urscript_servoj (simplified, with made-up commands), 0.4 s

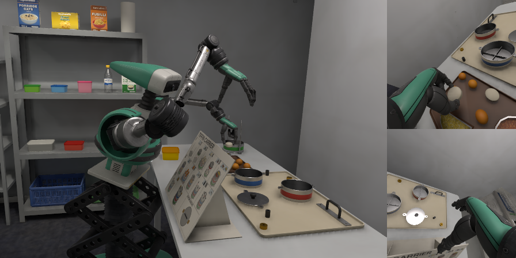R joints 130 38 -57 97 81 -115 55, 494 -136 1169, 0 0 -100, 100 0 0, 96, tips 15 -12 123, 21 106 124, 4 106 125, -13 107 122, -28 104 102. L joints 85 113 -64 130 94 -51 25, 440 370 884, 1 -17 -99, -100 -1 -1, 20, tips 15 -21 124, 16 -69 126, 6 -44 66, -10 -41 60, -22 -41 54. Torso joints 126. Base. Camera 575 -1300 1312, -19 96 -21, 98 20 3
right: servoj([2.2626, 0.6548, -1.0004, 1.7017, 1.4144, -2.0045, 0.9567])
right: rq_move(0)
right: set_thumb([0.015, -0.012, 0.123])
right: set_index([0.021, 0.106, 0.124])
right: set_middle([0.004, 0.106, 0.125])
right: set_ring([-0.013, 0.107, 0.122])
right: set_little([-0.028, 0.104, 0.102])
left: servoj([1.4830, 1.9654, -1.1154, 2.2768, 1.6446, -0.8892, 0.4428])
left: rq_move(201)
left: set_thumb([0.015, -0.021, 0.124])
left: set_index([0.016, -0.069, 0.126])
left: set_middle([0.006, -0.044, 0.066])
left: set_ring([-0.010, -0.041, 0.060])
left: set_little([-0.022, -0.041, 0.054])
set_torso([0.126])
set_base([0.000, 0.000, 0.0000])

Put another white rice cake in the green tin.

left: servoj([1.5223, 1.9524, -0.9488, 2.1809, 1.6953, -1.0886, 0.5277])
left: rq_move(241)
left: set_thumb([0.016, -0.027, 0.124])
left: set_index([0.016, -0.065, 0.125])
left: set_middle([0.006, -0.044, 0.067])
left: set_little([-0.021, -0.040, 0.054])
set_base([0.000, 0.000, 0.0001])
